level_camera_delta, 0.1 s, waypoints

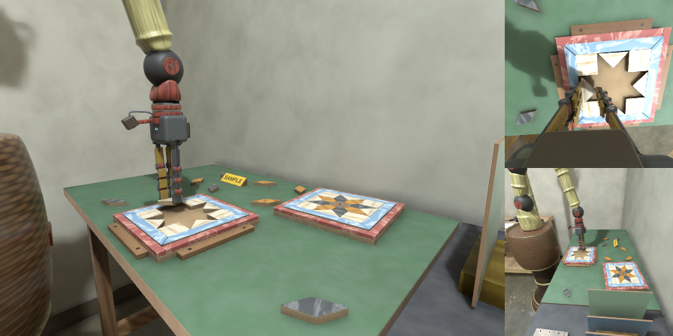R -188 182 595, 0 100 -1, 66 -1 -75, 30. Camera 1059, 0 20 98, 100 0 0

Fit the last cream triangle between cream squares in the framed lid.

R496502503501497500497
